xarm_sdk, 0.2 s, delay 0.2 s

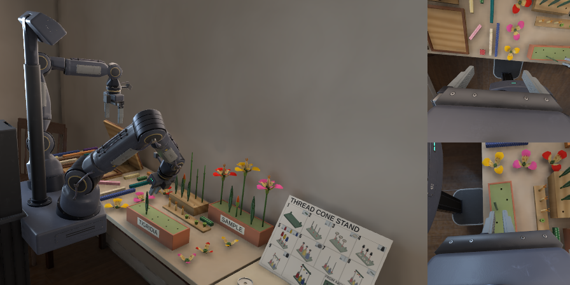R 380 -184 191, -1 54 -84, 100 3 1, 16. L 404 188 425, 0 0 -100, 0 -100 0, 110. Base. Camera -552 -1445 925, 68 67 -30, 72 -69 8
right.set_servo_cartesian([380.3, -183.7, 190.7, 179.5, -32.9, 92.1])
right.set_gripper_position(125)
left.set_servo_cartesian([403.5, 188.1, 425.1, -180.0, 0.1, 0.0])
left.set_gripper_position(850)
base.move(0.0, 0.0, 0.0)

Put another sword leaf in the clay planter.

right.set_servo_cartesian([450.7, -198.4, 216.6, 180.1, -35.7, 81.5])
right.set_gripper_position(233)
left.set_servo_cartesian([403.9, 188.4, 425.0, -180.0, 0.1, 0.0])
base.move(0.1, -0.1, 0.0)
